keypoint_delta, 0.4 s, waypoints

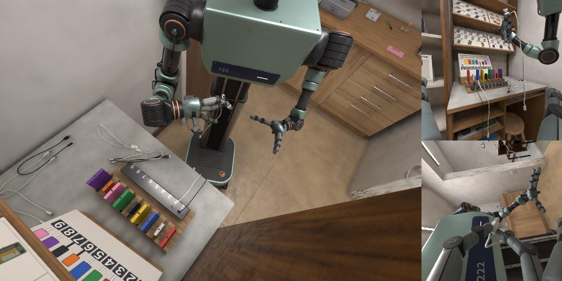R 115 547 395, 97 6 25, -9 99 9, 45, tips 0 -6 143, 12 103 128, -12 9 143. L 338 802 433, -88 -20 -43, -45 5 89, 126, tips 0 96 132, 12 -103 128, -12 -103 128. Base. Camera 1848, 11 90 43, 99 -12 0

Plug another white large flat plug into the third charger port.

R464623497502595478472552496t500515491i500500500m500483493 L499500499499500501499500501t500500500i500500500m500500500 B500500500
